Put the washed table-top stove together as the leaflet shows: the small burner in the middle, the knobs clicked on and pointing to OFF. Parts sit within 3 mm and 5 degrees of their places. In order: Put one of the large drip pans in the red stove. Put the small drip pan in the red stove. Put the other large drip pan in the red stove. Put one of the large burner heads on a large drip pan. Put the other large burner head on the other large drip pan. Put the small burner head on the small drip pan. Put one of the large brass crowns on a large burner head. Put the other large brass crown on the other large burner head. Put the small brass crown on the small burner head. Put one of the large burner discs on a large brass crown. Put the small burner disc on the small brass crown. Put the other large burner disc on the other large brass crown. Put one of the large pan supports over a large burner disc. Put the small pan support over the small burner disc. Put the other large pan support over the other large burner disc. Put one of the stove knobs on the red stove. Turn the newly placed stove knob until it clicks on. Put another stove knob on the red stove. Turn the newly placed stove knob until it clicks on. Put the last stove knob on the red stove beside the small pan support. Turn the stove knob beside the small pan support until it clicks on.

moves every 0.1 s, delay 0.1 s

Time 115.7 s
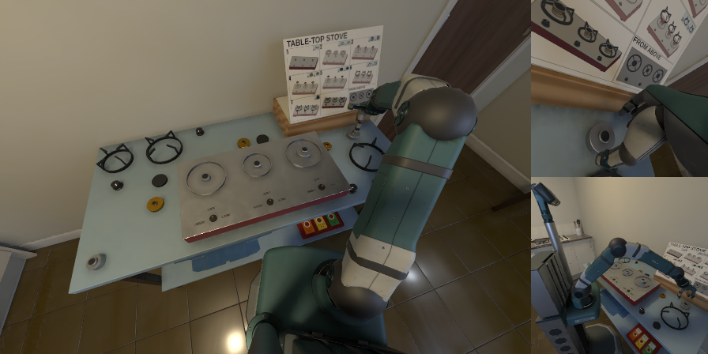C557 R601644411500600499536501593047t515504624i515589626m506543574e565550309

R503519501
hold
hold
R500500500
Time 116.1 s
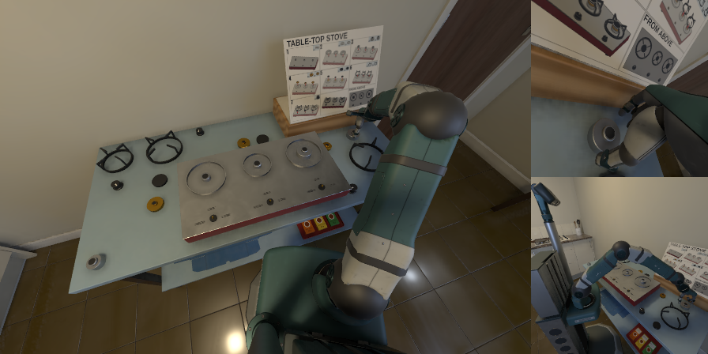C557 R602650412500600500536500593047t515504624i515589626m506543574e567554312

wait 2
R500507500
R500515500
R501518500
R501515500
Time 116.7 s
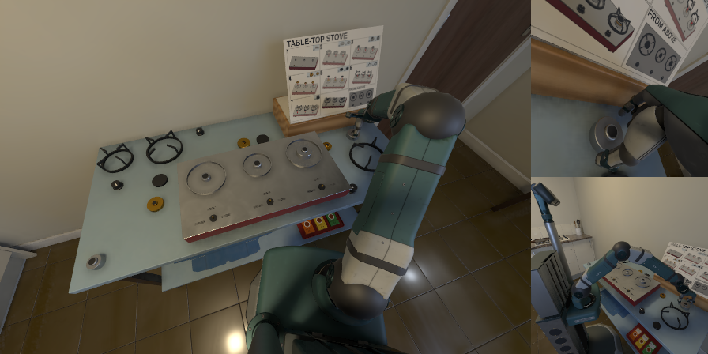C557 R602653412500600500536500593047t515504624i515589626m506543574e567555313

R500509500
hold
hold
Rt500506500i500495500
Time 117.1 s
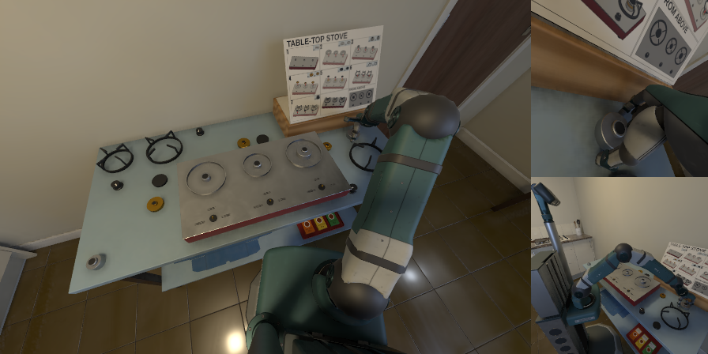C557 R602657412500600500536500593047t515504624i515589626m506543574e568557314

Rt500512500i500489500
Rt500512500i500489500
Rt500502500i500498500
Rt500504500i500496500m500500498
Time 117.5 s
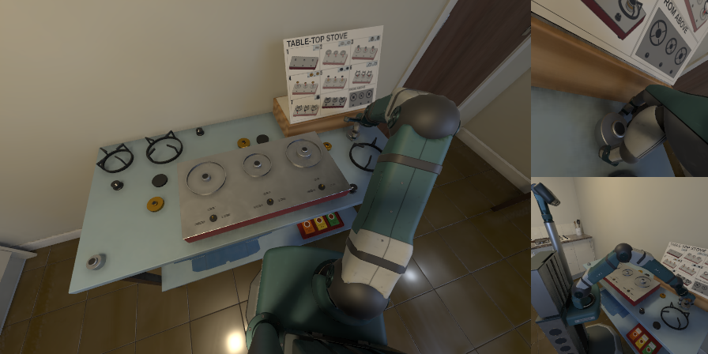C557 R602657412500600500536500593035t515512624i515581626m506543574e568557314

Rt501509499i501491499m500500497
R500498500t501510499i501490499m500500497
R500490500t500513499i501488499m500500497
R500480500i501487499m500500497
R500466500m500500497
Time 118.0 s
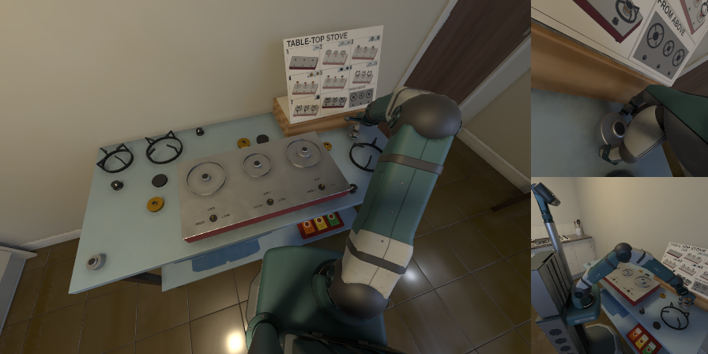C557 R602655412500600500536500593033t515514624i515580626m506543570e568556314

R497455499i501487498m500500497
R490448495500499500500
R481448491500497500500t501513498m500500497
R468457485500495500500
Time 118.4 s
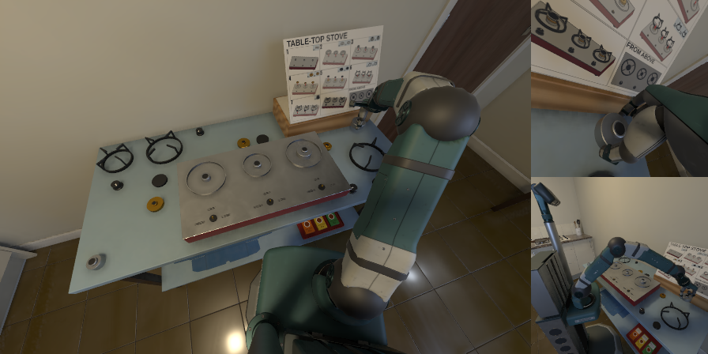C557 R599637410500600500535500594033t515514625i515579625m506543567e565549308

R458469481500494500500i501488499m500500497
R450482477499493500500
R446492476499492500500
R445498475499491500500m500502499
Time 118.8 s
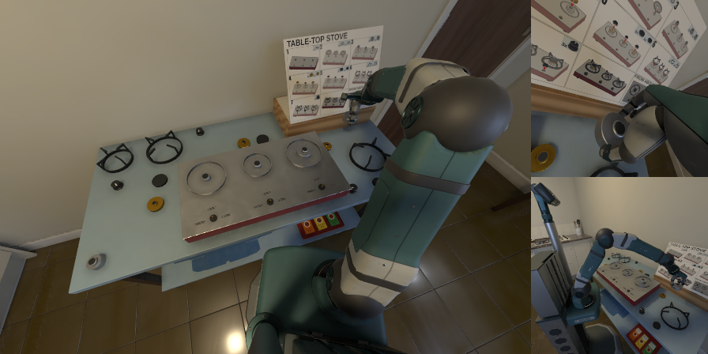C557 R582625402500600500527499596032t515514624i515580626m506543563e557539296

R444500475499491500500
R443500475499490501500
R442500475499490501500
R443500475500489501500
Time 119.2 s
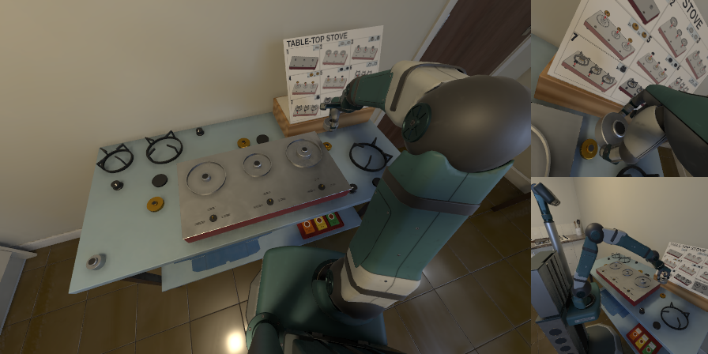C557 R560625392500600500513500599033t515514624i515580626m506545563e549533286

R443501475500489500500
R442500475500488500500
R441500475499488501500
R442500475499487501500
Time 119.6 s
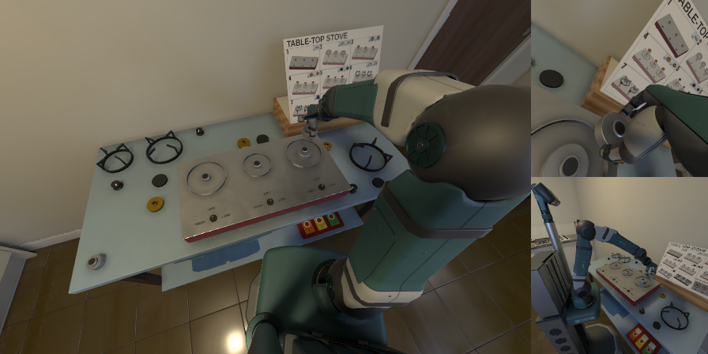C557 R538625382501600501497499600033t515514624i515580626m506545563e544530277

R442501475499487500500
R441500475500486501500
R441500474500486501500
R441500474499486501500
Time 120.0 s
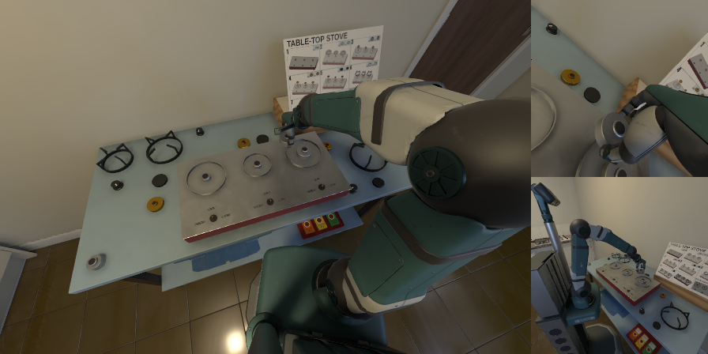C557 R515625372501600501478500598033t515514624i515580626m506545563e541528270

R441500474499486501500
R441500474500485501500
R441500473500485501500
R440500473499485501500
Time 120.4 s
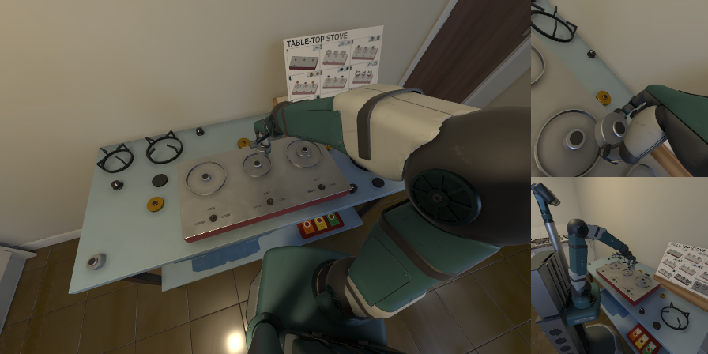C557 R493625362501600501459500591033t515514624i515580626m506545563e539528267

R441500473499486501500
R441500473500486501500
R441500472500486501500
R441500473500486501500t502512499
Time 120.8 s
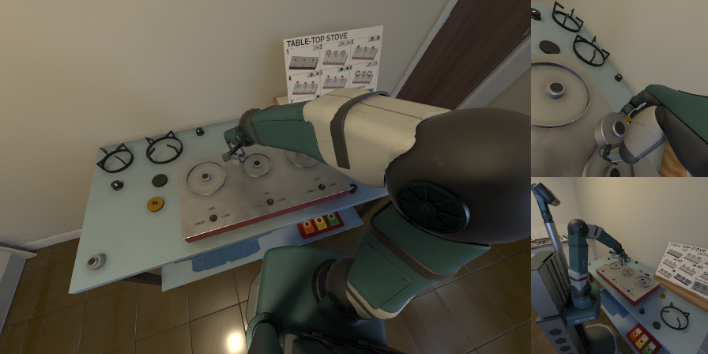C557 R471625352500600500442500581033t515514624i515580626m506545563e535528268

R443501473499487501500
R450504476499489501500
R459509480500491501500
R473514487500494501500
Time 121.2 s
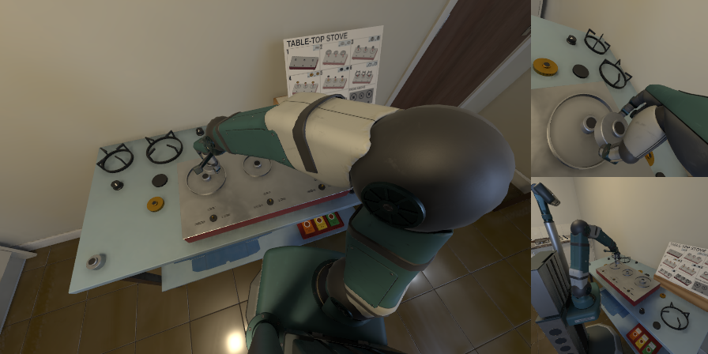C557 R450626343501600500429500570033t516514624i515580626m506545563e528530270

R486518492
R494513496
hold
hold
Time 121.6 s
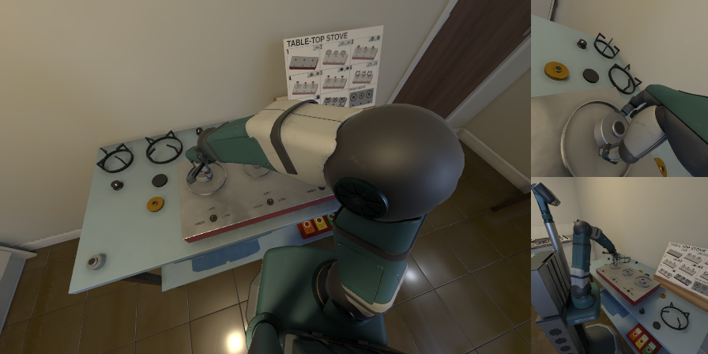C557 R445631340500600500426500568033t516514624i515580626m506545563e523531273

hold
R501502500501499500500
R501505499501498499500
R501508499
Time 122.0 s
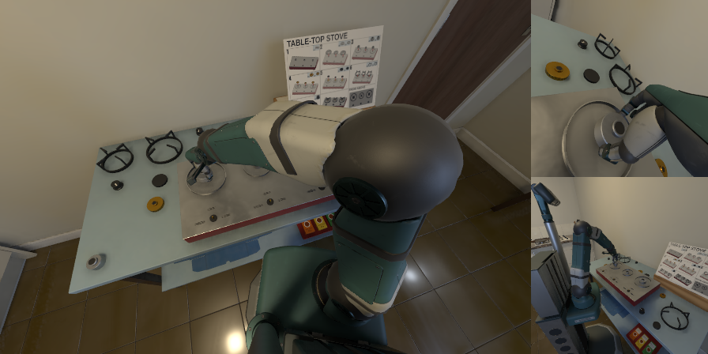C557 R445632340500600501426500567033t516514624i515580626m506545563e523531273

R500510500
R500510501
R500509500
R500505500
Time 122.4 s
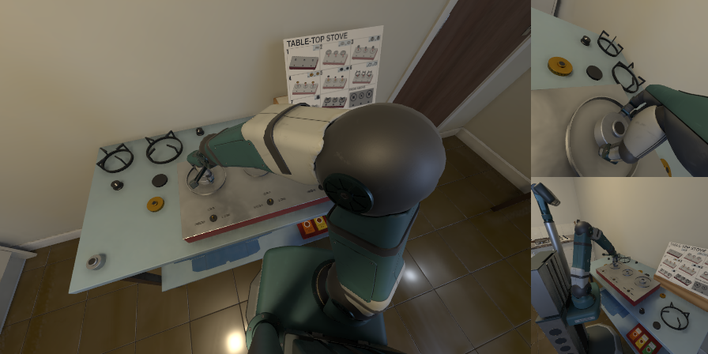C557 R445636340501600501425500566033t516514624i515580626m506545563e522532274

hold
Rt500512498
hold
Rt500509499i501490499
Rt500503500i500497500
Rt500499500i500501500
Rt500497500i500503500
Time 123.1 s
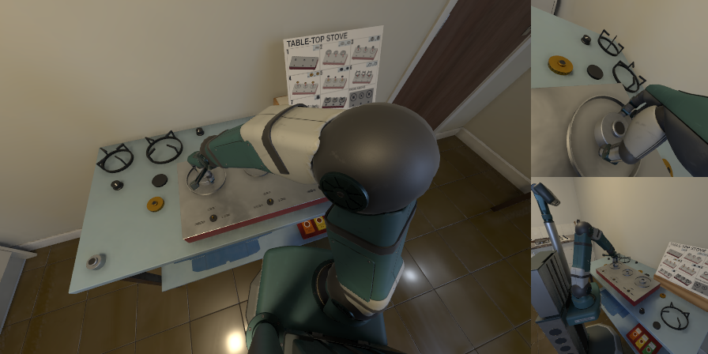C557 R445637340501600501425500566036t516513624i515582626m506545563e521533275

Rt500495500i500505500
Rt500491500i500509500m500499505
Rt500493500i500506500m500498507
Rt500496500i500502500m500498507
R500498500m500500506
